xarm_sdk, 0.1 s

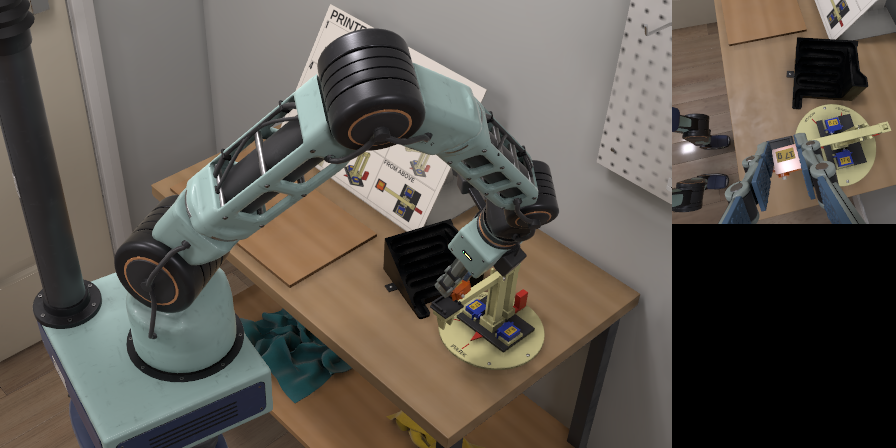R 447 -24 200, 3 46 -89, 97 18 13, 27. Base. Camera -258 -858 1211, 39 66 -64, 86 -51 0
arm.set_servo_cartesian([446.6, -23.6, 200.0, 171.8, -26.3, 104.4])
arm.set_gripper_position(165)
base.move(0.0, 0.0, 0.0)

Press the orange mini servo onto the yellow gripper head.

arm.set_servo_cartesian([447.7, -43.2, 191.1, 172.0, -26.0, 104.0])
arm.set_gripper_position(1)
base.move(0.0, 0.1, 0.0)
